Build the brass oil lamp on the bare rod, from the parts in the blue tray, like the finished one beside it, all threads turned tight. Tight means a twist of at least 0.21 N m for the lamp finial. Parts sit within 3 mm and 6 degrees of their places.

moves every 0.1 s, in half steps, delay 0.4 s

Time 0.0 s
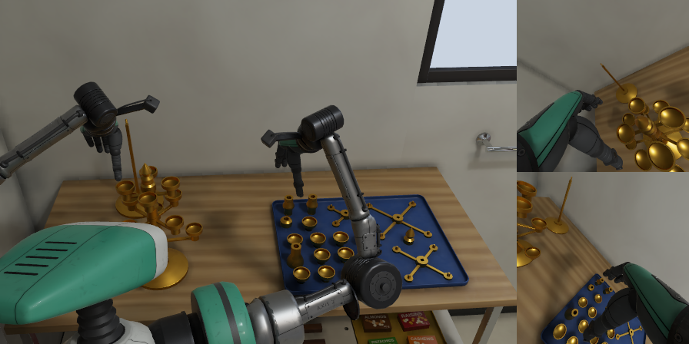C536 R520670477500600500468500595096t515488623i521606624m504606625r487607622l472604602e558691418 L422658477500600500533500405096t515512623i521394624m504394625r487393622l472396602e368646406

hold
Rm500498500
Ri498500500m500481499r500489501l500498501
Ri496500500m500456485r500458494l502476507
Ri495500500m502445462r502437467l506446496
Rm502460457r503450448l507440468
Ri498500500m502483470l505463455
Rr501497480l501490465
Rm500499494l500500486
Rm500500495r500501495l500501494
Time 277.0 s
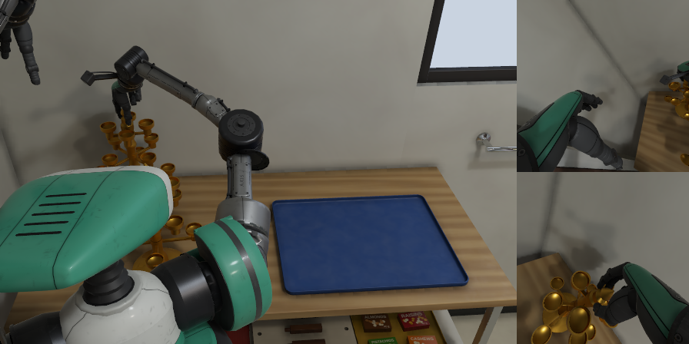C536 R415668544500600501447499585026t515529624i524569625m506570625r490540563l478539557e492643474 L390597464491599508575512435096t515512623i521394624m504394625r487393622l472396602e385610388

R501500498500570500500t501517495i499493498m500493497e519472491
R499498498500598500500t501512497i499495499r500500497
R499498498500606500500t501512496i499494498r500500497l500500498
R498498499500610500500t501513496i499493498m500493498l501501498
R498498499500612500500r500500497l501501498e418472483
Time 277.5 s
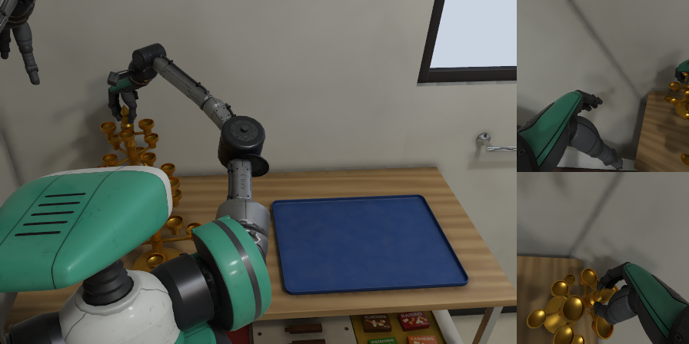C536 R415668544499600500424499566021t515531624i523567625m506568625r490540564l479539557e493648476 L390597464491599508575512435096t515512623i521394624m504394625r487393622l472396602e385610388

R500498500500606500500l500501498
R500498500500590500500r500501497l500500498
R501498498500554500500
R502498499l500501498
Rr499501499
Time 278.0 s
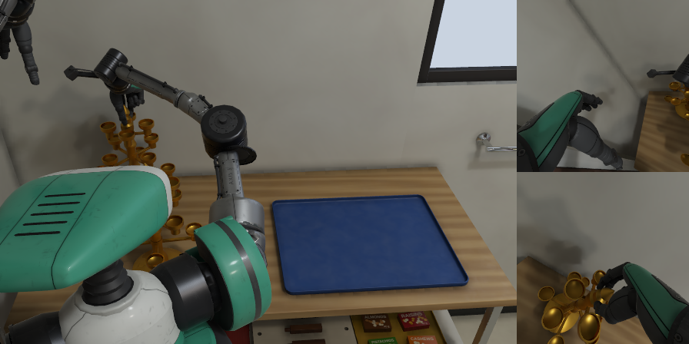C536 R415668544499600500510500600020t515532624i524567625m506568625r491540560l479540554e484639472 L389597464491599508575512435096t515512623i521394624m504394625r487393622l472396602e385609388

hold
R502498499501498498500t501509497i499495499m500495498r500501499
R502498499501486498500t500503500i500499500m500499500r501500500
R505498497499468498500t500499500i500501500m500501500
R506498500498432499500t499499500i500501500m500501500r500499501l500500501e579494514
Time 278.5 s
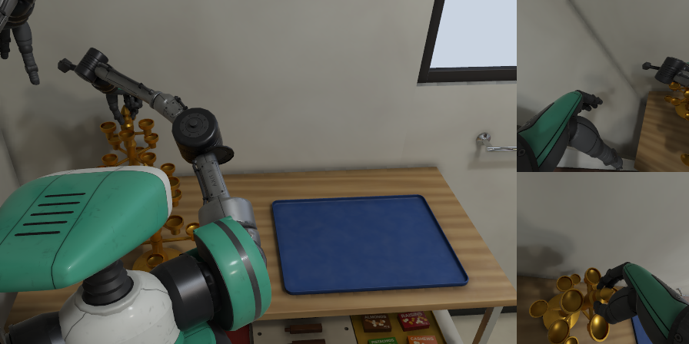C536 R415668544499600500541500591020t516532624i524567625m507567625r490541557l479541551e471639470 L389597464491599508575512435096t515512623i521394624m504394625r487393622l472396602e385610388

R504500499498400499500t499498500i500502500m500502500
R502500499498384501500t499498500i500502500m500503500
R502500499499380502500i499500500m500497500r499499509l501497508e576534518
R500498500499382502500i499500500m500495500
R500496500499390502500m500498500l500499506
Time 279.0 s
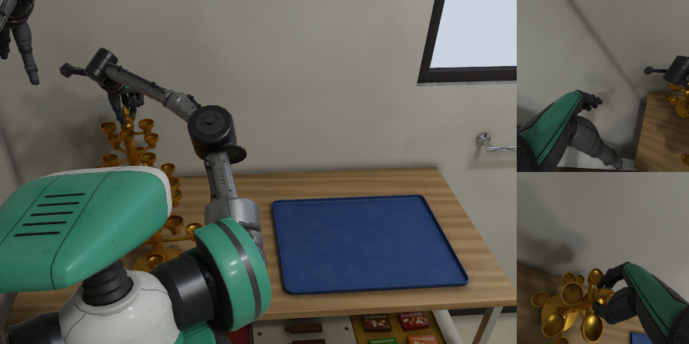C536 R415668544501600500510500600024t516529624i524569625m507569625r491541557l478542552e478638471 L389597464491599508575512435096t515512623i521394624m504394625r487393622l472396602e385610388

R498498499499418504500t500505499i500497500m500499499r500501501l500500501
R499500498501456502500t500512497i500494499m500496498r500500497l500500498
R499498498502516501500t501516495i500492498m500493497l501500497e509488496
R499498496500566500500t501512497m500494498r500500497
R499498496500596500500t502513496r500500497l501501497
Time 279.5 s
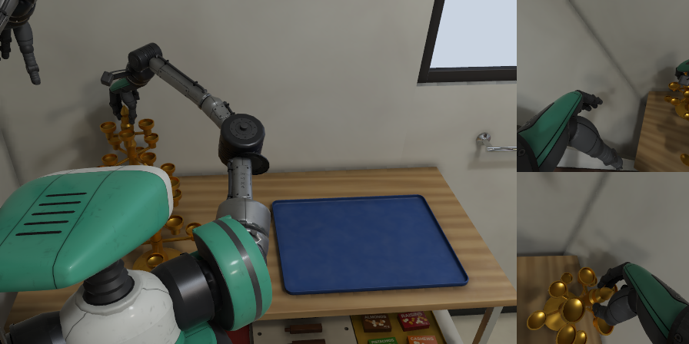C536 R416668544501600500422501562026t516528624i523571625m506568626r490540566l479539560e493646475 L390597464491599508575512435096t515512623i521394624m504394625r487393622l472396602e385609388

R499498498502606501500t502510497i499495499r500500497
R497498497502612501500t502512496i499494498m499493497r500500497l500500498e451460483
R498498499502612501500r500501497l500500498
R498496499502606499500t502513496i498492498m500492497l500500498
R500496500502592499500t502510497i499494499m500494498r500500498
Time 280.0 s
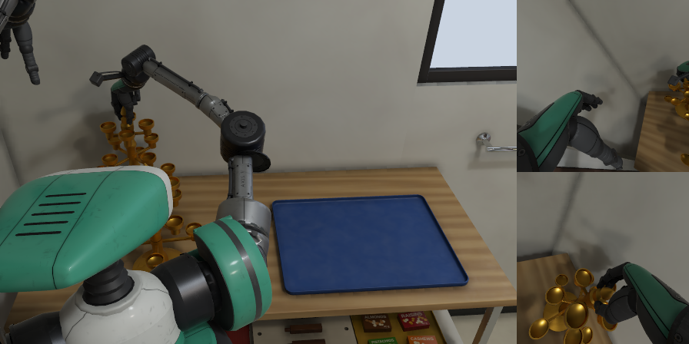C536 R416669544501600499450501587020t515533623i524568625m506568625r490540562l479539556e493644475 L390597464491599508575512435096t515512623i521394624m504394625r487393622l472396602e385609388

R500496500502548499500t500503499i500498500m500498500r500499501l500500501
R502496499501496498500t499500500i500501500m500501500
R504496499500440500500t500499500i500502500m500502500
R504498499498402499500t500499500i500502500m500503500e599504518
R504500499498386499500t500499500i500502500
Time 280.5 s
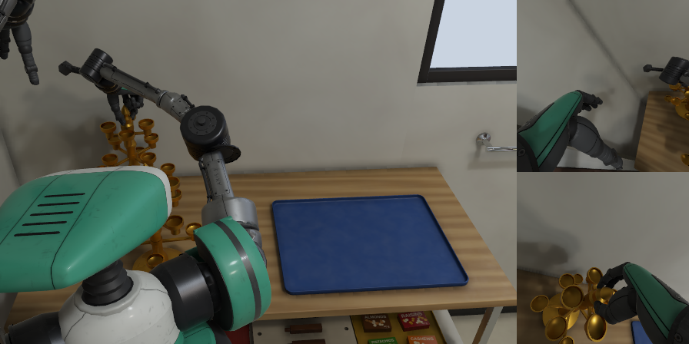C536 R415669544500600500531500595020t515533623i524568625m506567624r490541558l479540553e475638470 L389597464491599508575512435096t515512623i521394624m504394625r487393622l472396602e385610388

R502500501500382500500t500498501i500498501m500498501r500501506l501499505
R500500500499382502500t500497501i499501501m500496501
R499498502499388502500i499501500m500499500l500500504e512534511
R500498500499416502500t500505499i499497499m500499499
R500498500501452502500t501512497i500493499m500496498r500500498l500501498
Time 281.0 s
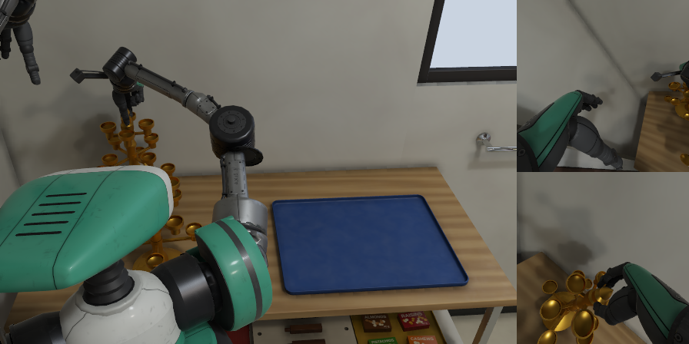C536 R416668544501600500471501596026t515530624i524571625m506570625r490540560l478540554e488640473 L390597464491599508575512435096t515512623i521394624m504394625r487393622l472396602e385609388

R501498498499510502500t502517495i499491498m500493497r500500497
R499500498500562500500t501509497i500496499m500496498l501501497
R499498496500594500500t501509498i499496499m500495499r500500497l501501498e509466488
R499498498502606501500t501510497i499495499r500500497l501501498
R498498499502610501500t501511497i499493499m500493499l500500498
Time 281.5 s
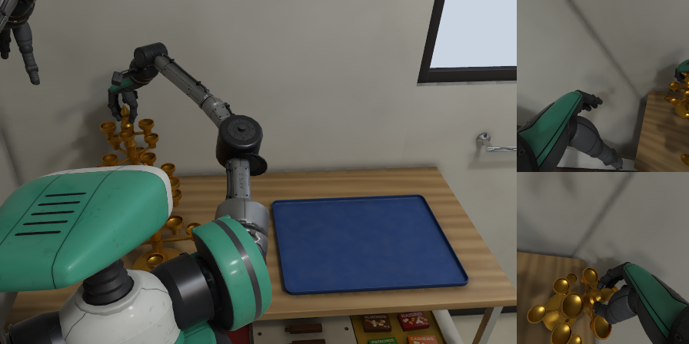C536 R416668544501600501416500554022t515531624i523568625m506568625r490541565l478539559e491647476 L390597464491599508575512435096t515512623i521394624m504394625r487393622l472396602e385609388

R498498499502612501500t501513496i499492498m500492497r500500497l500500498e426468483
R500498500500606500500l500500498
R500498500501596498500r500501497l500500498
R501498498501562498500t501514495l500501498
R502498499501526498500
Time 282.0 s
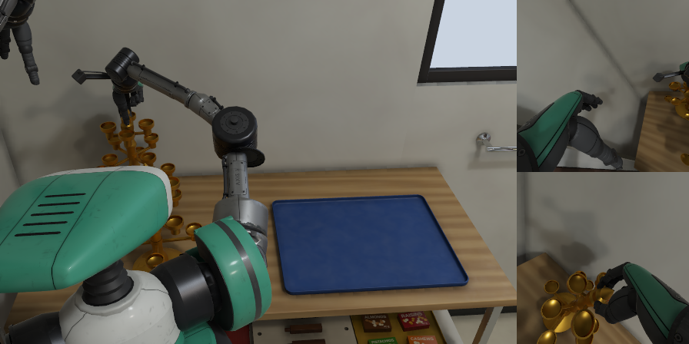C536 R415668544500600500486500599020t515533624i524568625m506568625r490541560l479540555e490640473 L389597464491599508575512435096t515512623i521394624m504394625r487393622l472396602e385609388

R504498499500504500500r499501499l500501499
hold
hold
R502498499500488500500t501511497i499494499m500495499r500501499
R502498499499470502500t500504499i500498500m500498500r500501500
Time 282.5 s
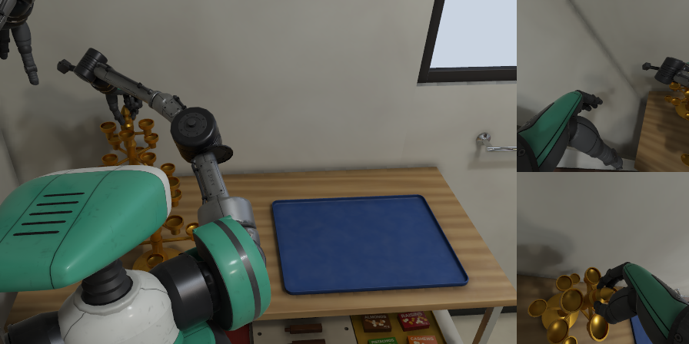C536 R415668544501600500541500591020t515532624i524567625m506567624r490541557l478541552e471639469 L389597464491599508575512435096t515512623i521394624m504394625r487393622l472396602e385609388

R504498501499434502500t500499500i500501500m500501500r500499500e579494514
R504498501499402502500t499499500r500499500
R502500499499384502500t499499500i500502500m500502500
R501498498499380502500t499501500i500499500m501500500r500499510l501497508
R500498500500382500500t500508498i499495499m500496499r500499508l501497507e544534512
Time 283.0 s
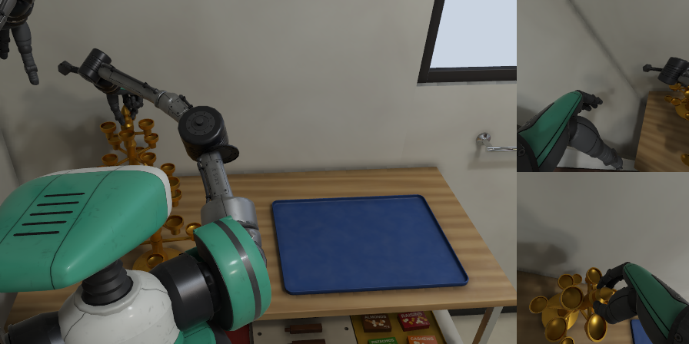C536 R415668544500600500528500596021t516532624i524568625m506567625r490543556l478542551e474638470 L389597464491599508575512435096t515512623i521394624m504394625r487393622l472396602e385609388

R500498500501388502500t501514496i499491498m500493498r500500503l500499503
R499496498501414502500t501515495i499491498m500492498r500500497l501500498
R499498498501452502500r500500497
R499496498499510502500r500500497l501501498
R497496495499562502500l500501498
